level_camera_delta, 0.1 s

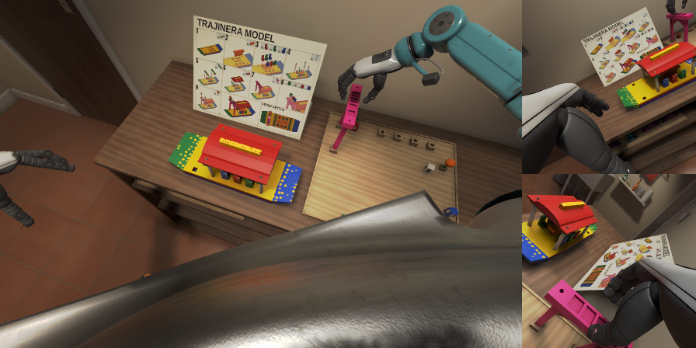R 261 473 482, -3 100 0, -95 -3 30, 45, tips 15 17 125, 21 77 126, 4 77 125. L -415 417 173, 29 96 -8, -27 0 -96, 96, tips 15 12 123, 21 -106 124, 4 -106 125. Base. Head -17 63. Camera 680, 0 89 45, 100 0 0

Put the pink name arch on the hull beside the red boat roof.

R507507503501503499499t500500500i500500500m500501500 L500500500500500500500 B500500500 E501499
